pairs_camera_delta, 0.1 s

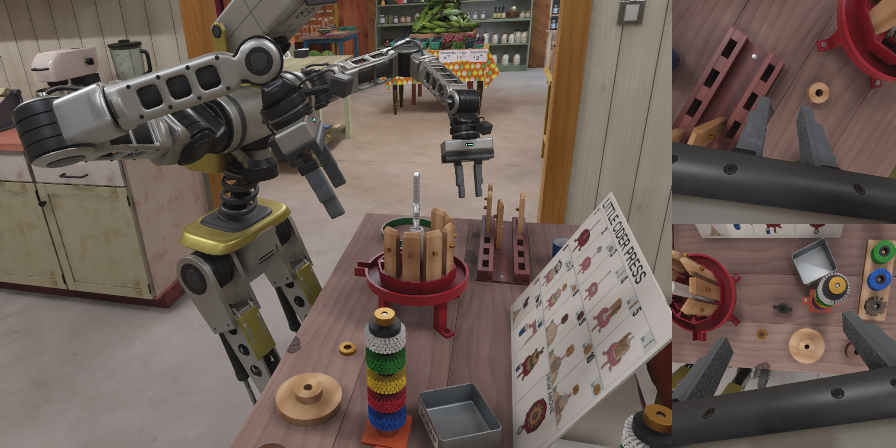R 0 -46 755, 48 81 35, -3 41 -91, 110. L 309 -73 1209, 7 100 -2, -100 7 -3, 28. Base. Camera 1394, -6 -91 -41

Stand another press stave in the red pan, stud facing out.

R: position x=+0 y=+0 z=+0 | L: position x=+48 y=-11 z=+31 rotation rx=+0.9 ry=+6.5 rz=+2.6 | base forward=+0 left=+0 turn_left=+0.0
